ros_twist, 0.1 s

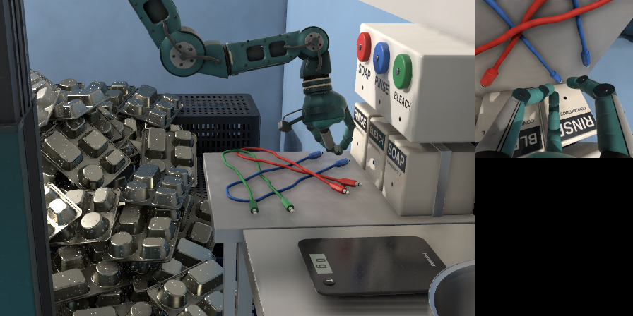R 588 6 955, 44 30 -85, 31 84 45, 17, tips 0 -8 153, 29 17 152, -8 5 153. Base. Camera 176 -1273 1414, 14 93 -35, 99 -14 2

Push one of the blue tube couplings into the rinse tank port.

twist: {linear: {x: 0.060, y: 0.010, z: -0.020}, angular: {x: 0.00, y: 0.03, z: 0.07}}
gripper: {position: 0.017}
thumb: {thumb_x: 0.000, thumb_y: 0.000, thumb_z: 0.000}
index: {index_x: 0.000, index_y: 0.000, index_z: 0.000}
middle: {middle_x: 0.000, middle_y: 0.000, middle_z: 0.000}
cmd_vel: {linear: {x: 0.000, y: 0.000}, angular: {z: 0.00}}
